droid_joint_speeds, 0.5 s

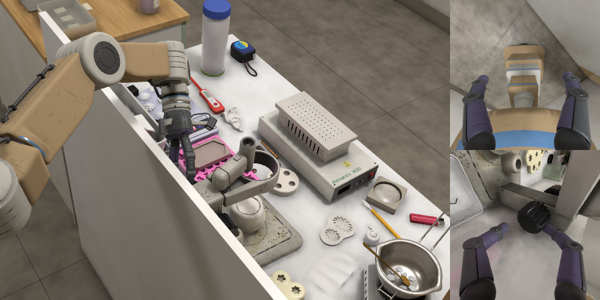R joints 104 5 143 54 35 93 -25, 338 -487 164, -76 -28 -58, -46 -40 79, 58, tips 0 -37 146, 0 38 147. L joints 129 -12 -93 92 -77 36 -72, 283 -21 261, 0 0 -100, 0 -100 0, 126, tips 0 75 146, 0 -74 147. Torso joints 445. Camera -404 -643 1010, 71 7 -70, 17 -98 7

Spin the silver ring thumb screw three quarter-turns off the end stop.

[-0.05, 0.01, 0.06, -0.08, -0.05, 0.04, 0.00, 0.61, 0.000, 0.000, 0.000, 0.000, -0.006, -0.001, 0.00, 0.00, 0.00, 0.00, 0.00, 0.00, 0.00, 0.00, 0.000, 0.000, 0.000, 0.000, 0.000, 0.000, 0.000]
